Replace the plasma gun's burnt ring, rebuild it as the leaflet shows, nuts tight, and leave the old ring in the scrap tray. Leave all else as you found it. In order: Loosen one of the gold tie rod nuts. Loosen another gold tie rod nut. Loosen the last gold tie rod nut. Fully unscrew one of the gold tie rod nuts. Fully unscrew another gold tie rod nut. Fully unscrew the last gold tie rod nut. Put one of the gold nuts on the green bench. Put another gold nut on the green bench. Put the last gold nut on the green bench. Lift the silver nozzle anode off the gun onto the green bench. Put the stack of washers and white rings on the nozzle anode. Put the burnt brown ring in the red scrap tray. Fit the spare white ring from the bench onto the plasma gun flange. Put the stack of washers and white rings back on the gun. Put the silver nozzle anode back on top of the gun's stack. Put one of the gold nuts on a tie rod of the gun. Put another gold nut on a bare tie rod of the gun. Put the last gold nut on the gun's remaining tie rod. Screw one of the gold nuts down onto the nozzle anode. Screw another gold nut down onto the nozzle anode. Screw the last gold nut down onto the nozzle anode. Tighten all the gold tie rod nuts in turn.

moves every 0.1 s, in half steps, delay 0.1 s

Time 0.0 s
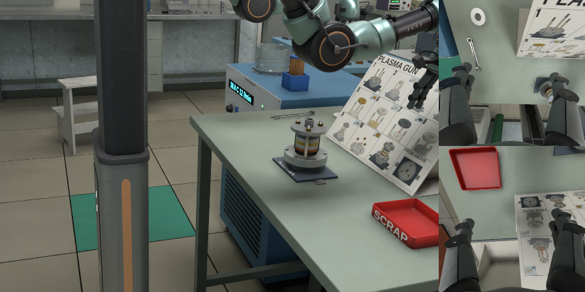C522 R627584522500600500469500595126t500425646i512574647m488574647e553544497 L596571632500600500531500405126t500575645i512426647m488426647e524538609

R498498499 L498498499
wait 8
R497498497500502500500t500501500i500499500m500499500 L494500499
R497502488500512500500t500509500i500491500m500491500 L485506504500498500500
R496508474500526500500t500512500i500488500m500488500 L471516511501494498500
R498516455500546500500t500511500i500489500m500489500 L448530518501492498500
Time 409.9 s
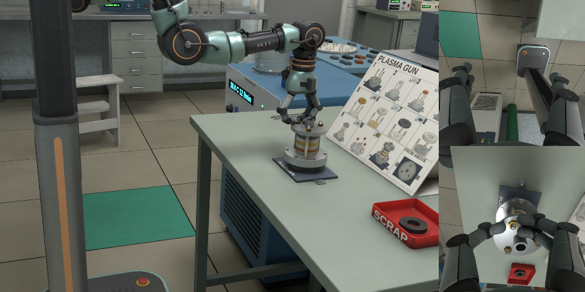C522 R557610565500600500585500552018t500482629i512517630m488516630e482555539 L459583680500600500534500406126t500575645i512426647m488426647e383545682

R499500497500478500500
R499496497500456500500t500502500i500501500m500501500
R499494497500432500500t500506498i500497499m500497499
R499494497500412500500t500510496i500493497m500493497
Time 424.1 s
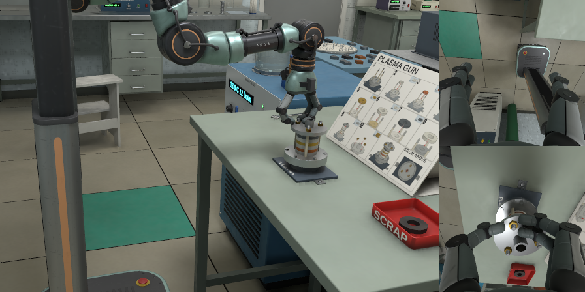C522 R557609565500600500582500558020t500481629i512519630m488517630e482555539 L459583680500600500534500406126t500575645i512426647m488426647e383545682

R501494498500430500500t500508497i500495498m500495498
R501494498500412500500t500511495i500492497m500492497
R499496497500402500500i500493497m500493497
R499500497500406500500t500496503i500500502m500502502
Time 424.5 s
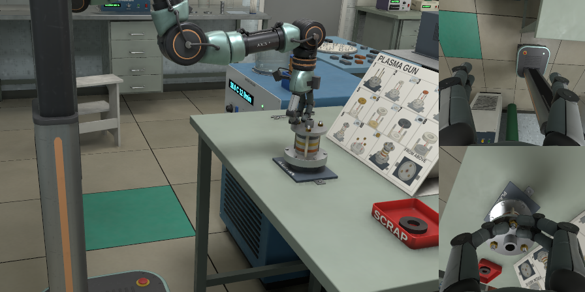C522 R557609565500600500542500591007t500488627i512513628m488512628e482555539 L459583680500600500534500406126t500575645i512426647m488426647e383545682

R500502500500422500500t500494504
R499504502500442500500t500492504m500506503
R498504499500466500500t500497501i500502501
Rt500498501
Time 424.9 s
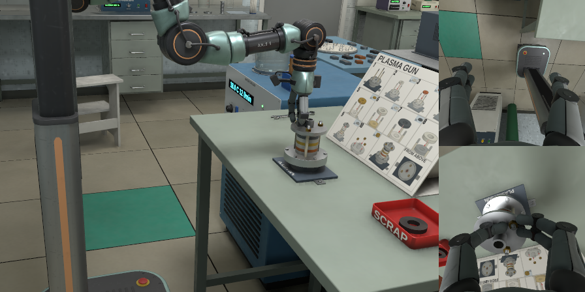C522 R557609565500600500489500599014t500484629i512514630m488515630e482555539 L459583680500600500534500406126t500575645i512426647m488426647e382545682

R499502497
hold
Rt500504501i500496501m500497501
Rt500505500i500495500m500496500
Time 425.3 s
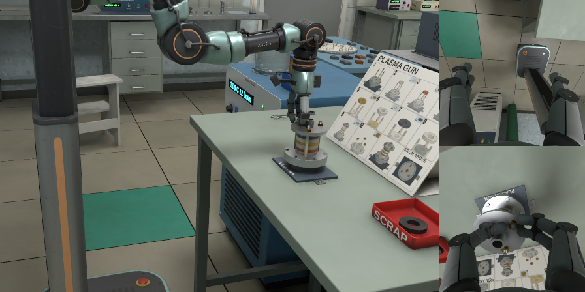C522 R557609565500600500488500599014t500484629i512514631m488515630e482554539 L459583680500600500534500406126t500575645i512426647m488426647e383545681

Rm500495500
Rt500504500i500495500m500495500
Rt500498500i500495500m500495500
Ri500495500m500495500
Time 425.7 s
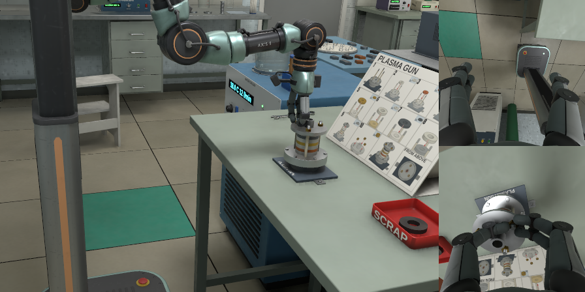C522 R557609565500600500488500599004t500488629i512509631m488510630e483554539 L459583680500600500534500406126t500575645i512426647m488426647e383545681

Ri500495500m500495500
Rt500506497i500497498m500497498
Rt500513493i500494495m500494495
Rt500517490i500491493m500490493
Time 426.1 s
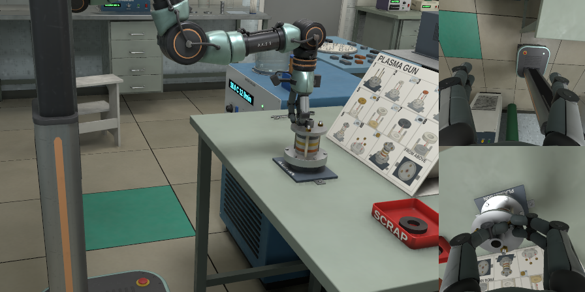C522 R557609566500600500488500599003t500487629i512506630m488507630e483554539 L459583681500600500534500406126t500575645i512426647m488426647e383545681

R497502496500506500500
R497502496500532500500i500489494m500487493
R496502498500562500500i500488493
R496502498500576500500i500489493m500486492
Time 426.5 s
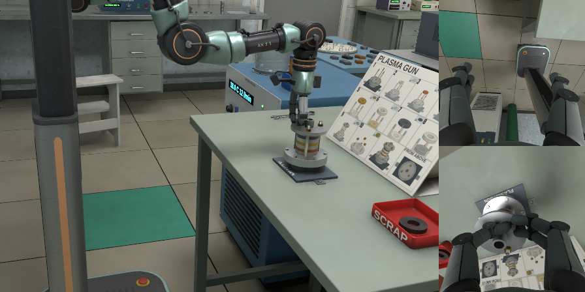C522 R557609565500600500510500599000t500489629i512506630m488508630e482555539 L459583680500600500534500406126t500575645i512426647m488426647e383545682

R496502498500578500500
R497502505502580501500t500513492i500493498m500494498
R498502508500580500500i500494498
R501502507500578500500
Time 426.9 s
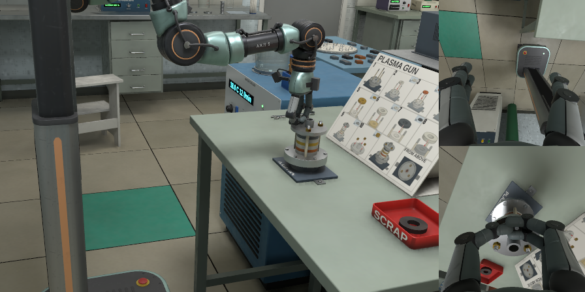C522 R556609564500600500562500578000t500494626i512499626m488499626e482555538 L459583680500600500534500406126t500575645i512426647m488426647e383545681

R503502508500574500500t500512493i500494498m500494498
R504502506500546500500
Rm500494497
Rt500513492i500494497
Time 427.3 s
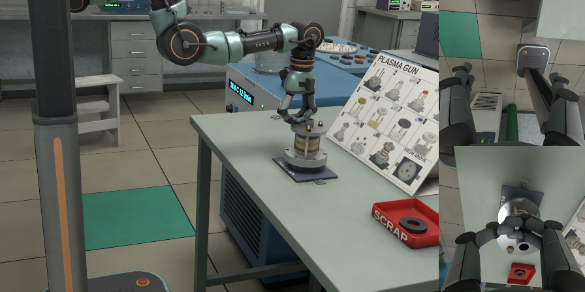C522 R556609565500600500585500553000t500494627i512498626m488498627e482555539 L459583680500600500534500406126t500575645i512426647m488426647e383545681

hold
R506500505
R506484505t500508495i500500499m500499499
R507462504t500498499i500510502m500509502
R512444499501502498500t500490502i500515503m500512502
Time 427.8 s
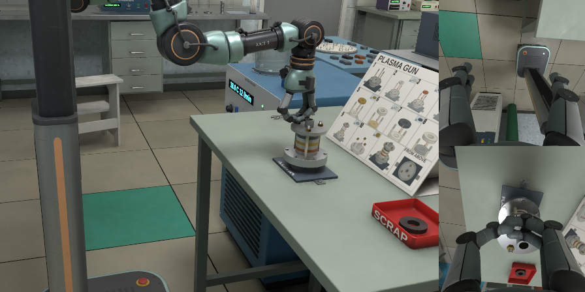C522 R557606565500600500585500553000t500495627i512501627m488501627e482555539 L459583680500600500534500406126t500575645i512426647m488426647e383545682

R513446486t500489503i500515503m500512503
R531462459t500491502m500511503
R546482438i500505501
R548492439
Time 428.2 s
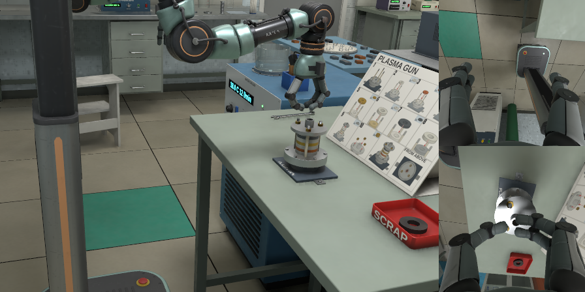C522 R564598558500600500585500553013t500484630i512515630m488513630e489552532 L459583681500600500534500406126t500575645i512426647m488426647e382545682

R537498456m500502500
R519498476
hold
hold
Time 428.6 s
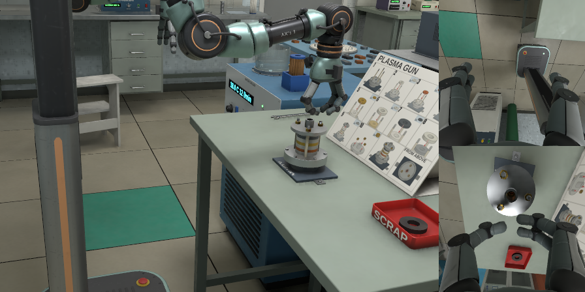C522 R569598552500600500585500552015t500483629i512515630m488515631e493549528 L460583680499600500534500406126t500575645i512426647m488426647e382545682

hold
R498498499
hold
hold
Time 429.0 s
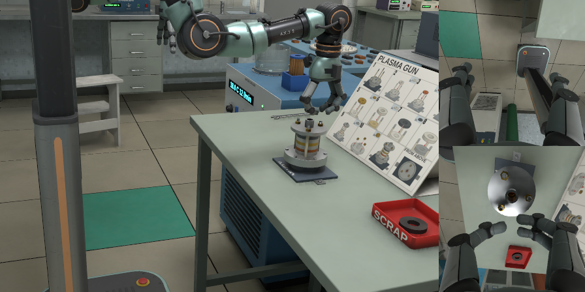C522 R569597552500600500585500552015t500483629i512515630m488515631e493549528 L459583680500600500534500406126t500575645i512426647m488426647e382545682

hold
hold
hold
hold
R499502506500476500500
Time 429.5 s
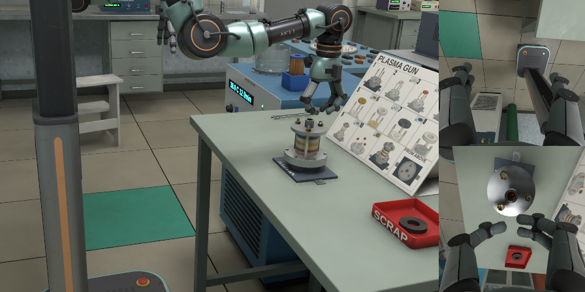C522 R569597552500600500585500552015t500483629i512515630m488515631e493549528 L459583680500600500534500406126t500575645i512426647m488426647e382545682

R504504515500446500500
R506506523500420500500
R507508528500400500500
R507510530500392500500
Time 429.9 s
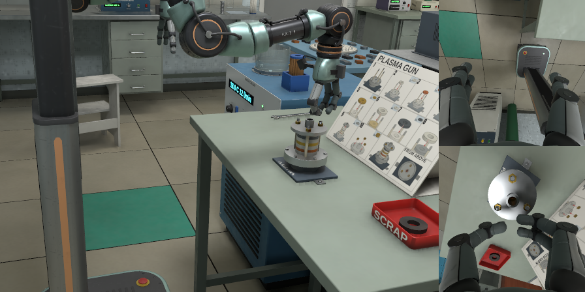C522 R570599557500600500544500590015t500483629i512515630m488515631e495549533 L459583680500600500534500406126t500575645i512426647m488426647e382545682

R506510529500396500500
R504514524501414498500
R504518515501436498500
R501530507500464500500
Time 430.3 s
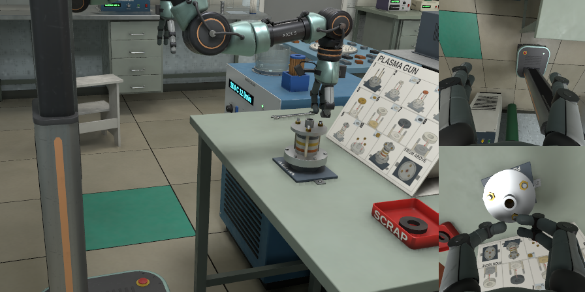C522 R572603562500600500481500598015t500483629i512515630m488515631e496549538 L459583680500600500534500406126t500575645i512426647m488426647e382545682

R499536502
R498532499
R498520499
R498510499
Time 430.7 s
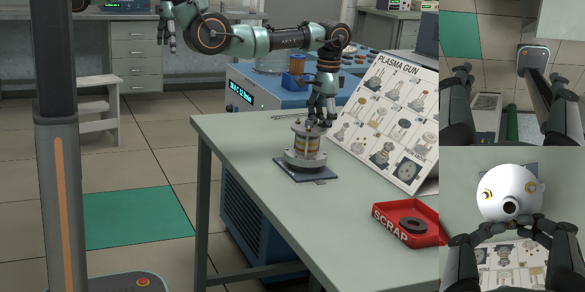C522 R572609562499600500476500597015t500483629i512515630m488515630e496549540 L459583680500600500534500406126t500575645i512426647m488426647e382545682

hold
hold
hold
Rt500504501i500497501m500497501
Rt500505501i500496501m500496501
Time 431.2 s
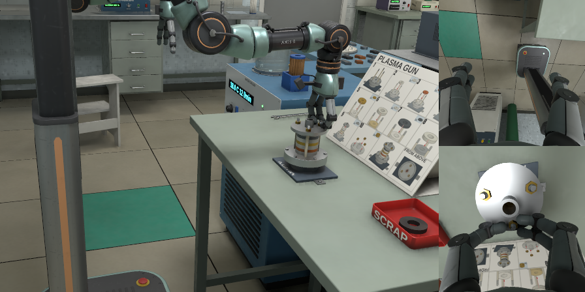C522 R572609562500600500476500597014t500484629i512515630m488515630e496549540 L459583680500600500534500406126t500575645i512426647m488426647e382545681

hold
Rt500504500i500495500m500495500
Rt500498500i500495500m500495500
Ri500495500m500495500
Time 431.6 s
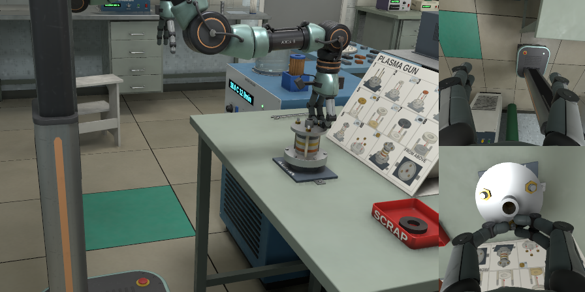C522 R572609562500600500476500597005t500488629i512510630m488510630e496549540 L459583680500600500534500406126t500575645i512426647m488426647e383545682

Ri500495500m500495500
Rt500502499i500499499m500499499
Rt500509496i500495497m500496497
Rt500515491i500492494m500492494
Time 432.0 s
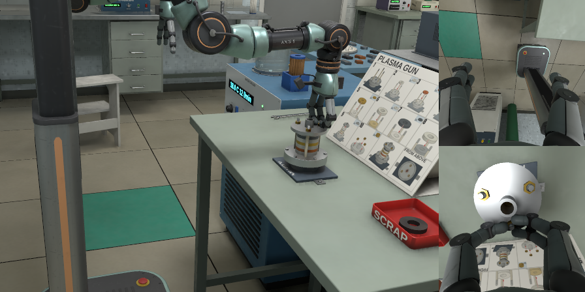C522 R572609563500600500476500597004t500486629i512507630m488507630e496549540 L459583681500600500534500406126t500575645i512426647m488426647e383545682

R498502495500504500500t500515491i500489494m500490494
R497502496500526500500i500488493m500488493
R497502496500552500500t500514491
R497502496500564500500
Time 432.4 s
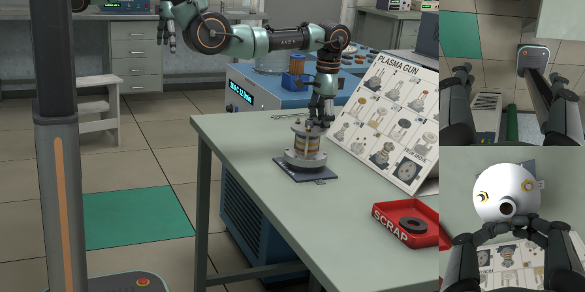C522 R572609563500600501494499600003t500488629i512507630m488509630e496549540 L459583680500600500534500406126t500575645i512426647m488426647e382545682

R496504498500566500500
R496502498500566500500
R497502505502562501500t500513492i500493497m500494498
R499502506500540500500
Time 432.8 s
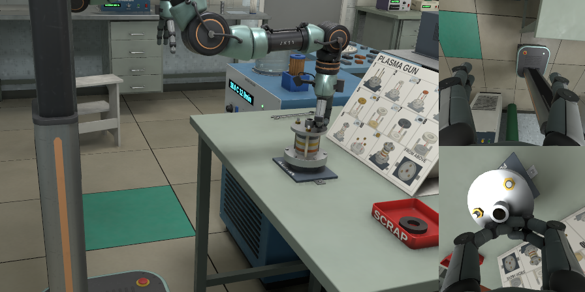C522 R571610561500600500536500593000t500493626i512500626m488500626e495549539 L459583680500600500534500406126t500575645i512426647m488426647e383545682

R499502506500514500500i500494498m500494498
Rt500512493m500493498
Rt500513492i500494497m500493497
R501500507i500494497m500494497
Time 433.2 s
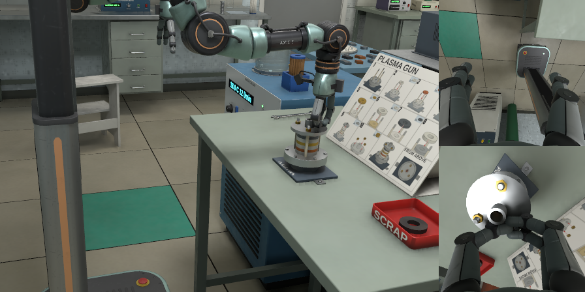C522 R571609561500600500546500589000t500493627i512499627m488499627e495549539 L459583680500600500534500406126t500575645i512426647m488426647e383545681

R501486507t500508495i500499499m500500499
R500468509500502500500t500498500i500509502m500509502
R494456508500504500500t500491502i500515503m500512502
R479460506500510500500t500490503i500513503m500513503
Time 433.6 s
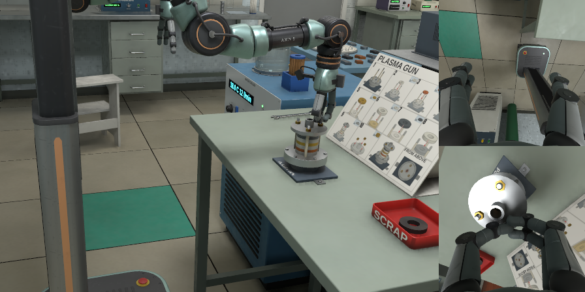C522 R571604563500600500547500588000t500492628i512505628m488505628e495549539 L460583680499600500534500406126t500575645i512426647m488426647e383545681

R450476507500526500500t500492502i500510503m500511503
R430492510500538500500i500505501
R436506509500534500500
R457516506500522500500
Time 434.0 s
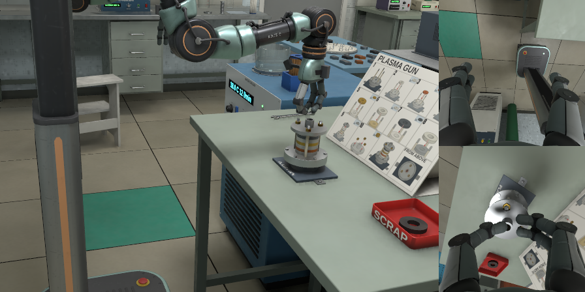C522 R559602565500600500565500576014t500484630i512515630m488515631e485554538 L459583680500600500534500406126t500575645i512426647m488426647e382545682

R480528504
R496536500499504502500
R501532498
R498520499
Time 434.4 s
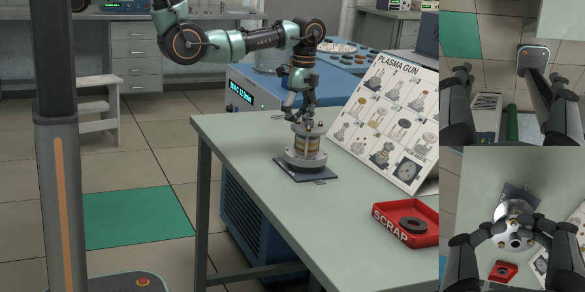C522 R557609565499600500569501572014t500484630i512515630m488515631e482555539 L459583680500600500534500406126t500575645i512426647m488426647e383545681

R496508498
hold
hold
hold
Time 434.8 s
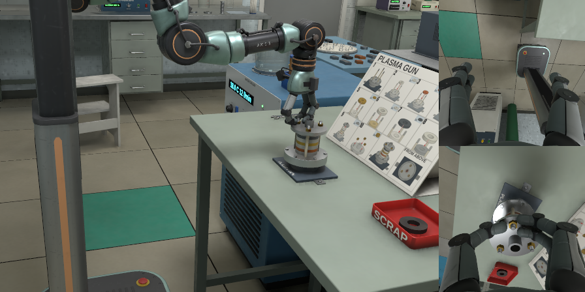C522 R557609565500600500569500572014t500484629i512515630m488515630e482555539 L459583680500600500534500406126t500575645i512426647m488426647e382545682

Rt500504500i500496500m500496500
Rt500505500m500495500
Ri500496500
Rt500504501i500496501m500496501
Rt500498501i500496501m500496501
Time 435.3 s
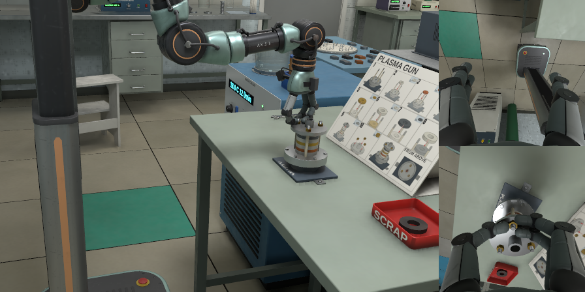C522 R557609565500600500569500572006t500488629i512511630m488511630e482555539 L459583680500600500534500406126t500575645i512426647m488426647e383545681

Ri500496500m500496500
Rt500497500i500498500m500495500
Rt500503498i500499499m500498499
Rt500509495i500495497m500495497
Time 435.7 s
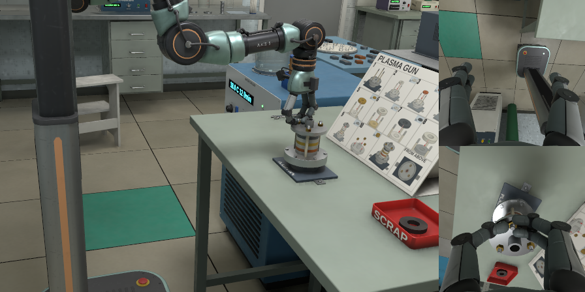C522 R557609566500600500569500572004t500487629i512508630m488508630e482555539 L459583680500600500534500406126t500575645i512426647m488426647e383545681

Rt500515492i500490494m500491494
R495502497502504501500t500515491i500489493m500489493
R496502498502528501500i500488493m500488493
R496502498500550500500m500487492
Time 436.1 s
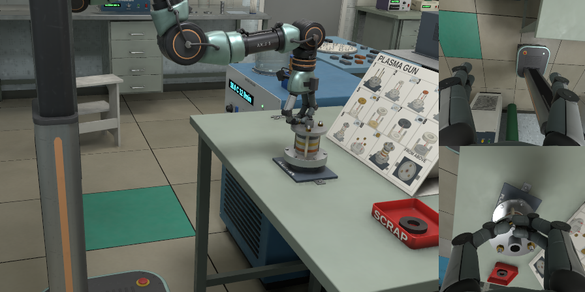C522 R557609565500600501572499570002t500489629i512508630m488508630e482555539 L459583680500600500534500406126t500575645i512426647m488426647e382545682

R496502498500540500500
hold
R496504498499504502500
hold
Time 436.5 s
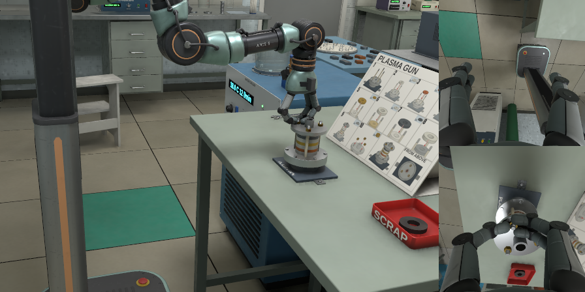C522 R557609565500600501585499552002t500489629i512507630m488510631e482555539 L459583680500600500534500406126t500575645i512426647m488426647e383545682

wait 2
Rt500511493i500492495m500489494
Rt500504498i500497498m500496498
Rt500499500i500501500m500501500
Rt500498500i500502500m500502500
Rt500496500i500504500m500504500
Rt500495500i500505500m500505500
Rt500494501i500509501m500506501
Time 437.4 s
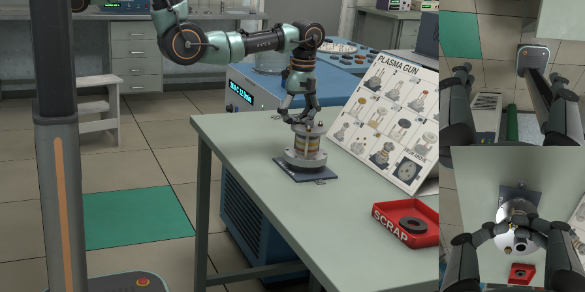C522 R557610566500600500585500552006t500487628i512508629m488511630e482555539 L459583680500600500534500406126t500575645i512426647m488426647e383545681

Rt500495501i500509501m500506501
Rt500496502i500509502m500505502
R499502497m500504502
R499502497500496500500t500497502
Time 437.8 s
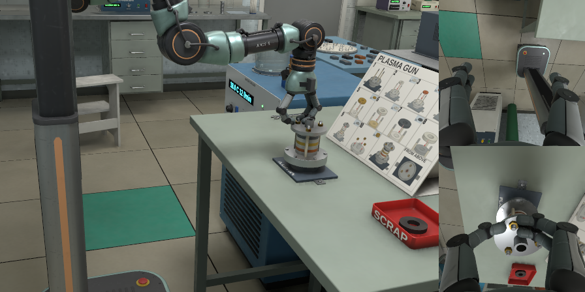C522 R557610566500600500585500552016t500483629i512516630m488516630e482555539 L459583680500600500534500406126t500575645i512426647m488426647e383545682

R499500497500478500500m500503502
R499498497500454500500t500502500i500501500m500501500
R499496497500428500500t500505498i500497499m500497499
R499494497500412500500t500509496i500494497m500494497
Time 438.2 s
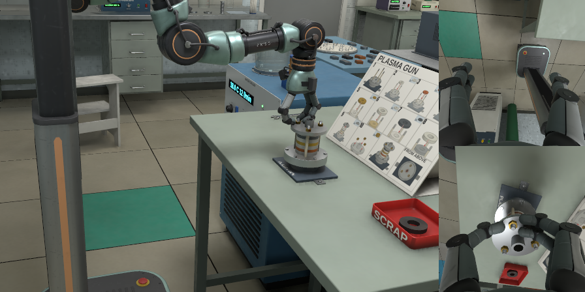C522 R557609566500600500571500571019t500482630i512519631m488517631e482555539 L459583680500600500534500406126t500575645i512426647m488426647e383545682

R499496497500404500500t500510495i500492496m500492496
R499500497500406500500t500507497i500494498
R501504498500422500500t500495503i500501502m500503502
R500506500500440500500t500494503m500504503
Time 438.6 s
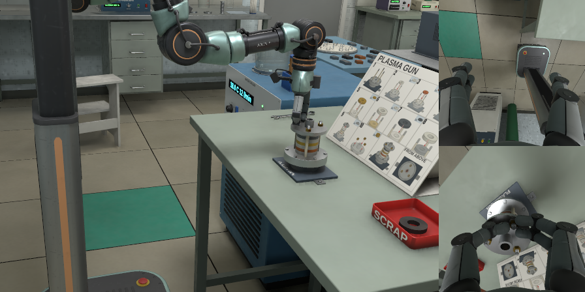C522 R557609565500600500510500600006t500489627i512511627m488512628e482555539 L459583680500600500534500406126t500575645i512426647m488426647e382545682

R497504501500468500500t500492504
R498500499500490500500
hold
hold
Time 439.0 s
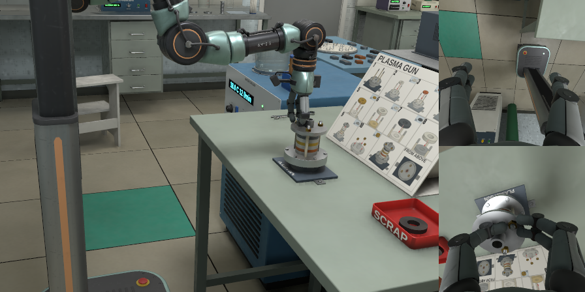C522 R557609565500600500489500599015t500483629i512515630m488515630e482554539 L459583680500600500534500406126t500575645i512426647m488426647e383545682

Rt500504501i500496500m500497501
Rt500505500m500496500
Rt500505500i500495500m500495500
Rt500504500i500495500m500495500
Rt500499500i500495500m500495500
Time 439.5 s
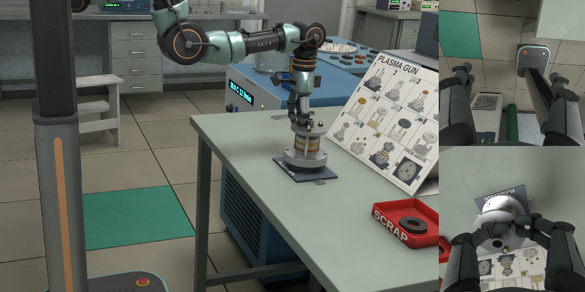C522 R558609565500600500489500599007t500487629i512511630m488511630e482554539 L459583680500600500534500406126t500575645i512426647m488426647e383545681

Ri500495500m500495500
Rt500498500i500495500m500500501
Rt500503498i500499499m500499499
Rt500510495i500496497m500495497
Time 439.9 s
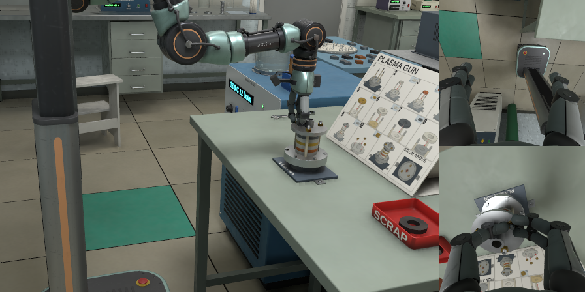C522 R557609566500600500489500599004t500486629i512507631m488508630e482554539 L459583681500600500534500406126t500575645i512426647m488426647e383545681

Rt500515491i500492494m500490494
R497502496500506500500t500515491i500490493m500489493
R497502496500532500500i500489493m500487493
R496502498500560500500
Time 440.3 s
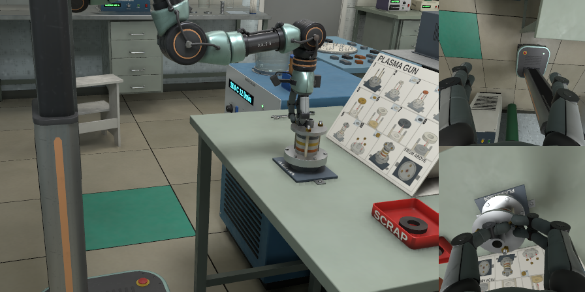C522 R557609565500600500493500600003t500489629i512507630m488509630e482555539 L459583680500600500534500406126t500575645i512426647m488426647e383545682

R496502498500574500500m500486492
R496502500500578500500i500489494m500489494
R497502505502578501500t500513492i500493498m500494498
R499502506502580501500i500494498
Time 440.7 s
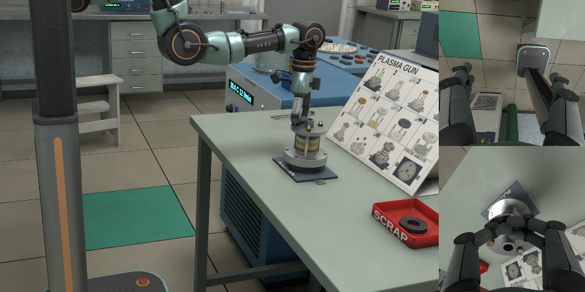C522 R557610564500600500544500590000t500493627i512500626m488500626e482555538 L459583680500600500534500406126t500575645i512426647m488426647e383545681

R501502507500580500500i500494498m500494498
R503502508500572500500t500512493i500494498m500494498
R504504506500546500500
R505504504500520500500m500494497
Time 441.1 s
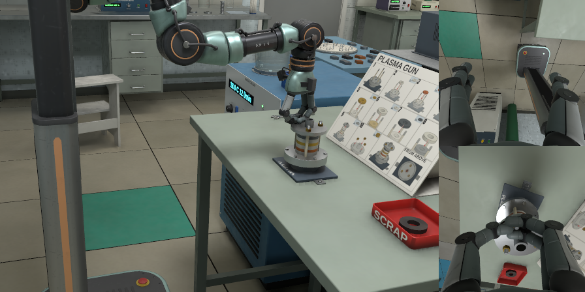C522 R556609565500600500583500555000t500494627i512498626m488498627e482555538 L459583680500600500534500406126t500575645i512426647m488426647e383545681

Rt500513492i500494497
hold
R506500505
R506484505t500508495i500500499m500500499
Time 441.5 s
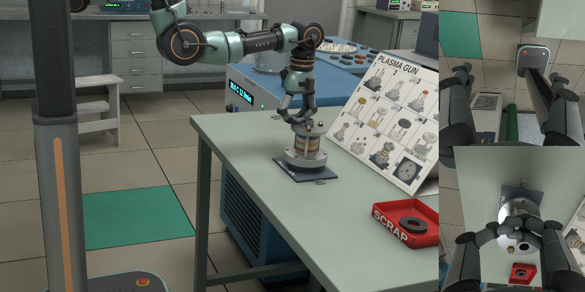C522 R556609565500600500585500552000t500494627i512498626m488498627e482555539 L459583680500600500534500406126t500575645i512426647m488426647e383545681

R507464504t500498499i500510502m500509502
R512444499t500490502i500515503m500515503
R513442486t500489503i500515504m500515504
R528462460t500491502
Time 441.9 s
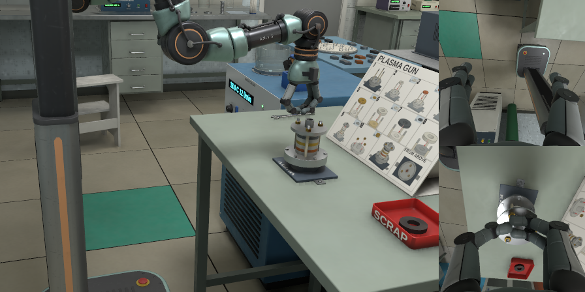C522 R559600564500600500585500552006t500487629i512510629m488510630e484554537 L460583681499600500534500406126t500575645i512426647m488426647e383545682

R548482439m500505501
R548494439m500502500
R538496454i500501500
R518498477
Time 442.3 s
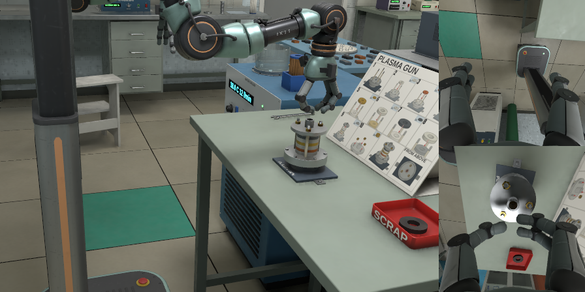C522 R568598553499600500586500552015t500483629i512515631m488515631e493550529 L459583680500600500534500406126t500575645i512426647m488426647e382545682

R505496494
hold
hold
hold
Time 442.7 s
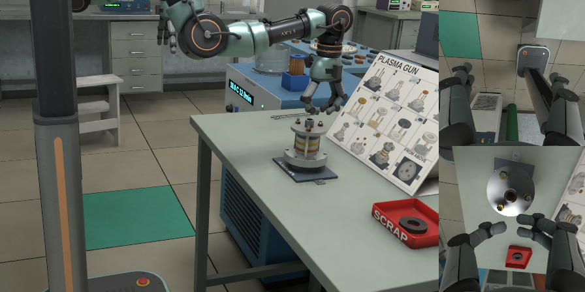C522 R569597552500600500586500552015t500483629i512515631m488515631e493549529 L459583680500600500534500406126t500575645i512426647m488426647e382545682

hold
R498500499
R497500501
hold
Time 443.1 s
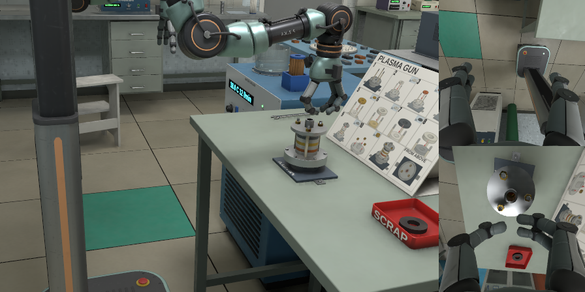C522 R569598552500600500586500552015t500483629i512515631m488515631e493549529 L459583680500600500534500406126t500575645i512426647m488426647e382545682

hold
hold
hold
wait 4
R486502511500492500500
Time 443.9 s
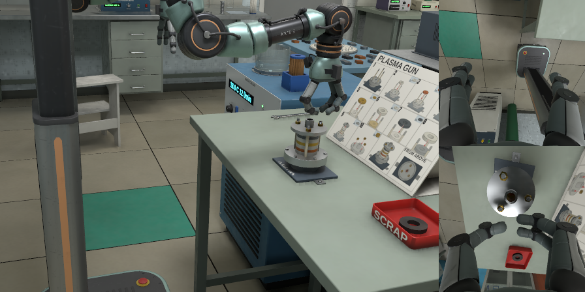C522 R569598552500600500586500552015t500483629i512515631m488515631e493549529 L459583680500600500534500406126t500575645i512426647m488426647e382545682

R472506526500482500500
R455512547500470500500
R446516560500462500500
R454522549500468500500
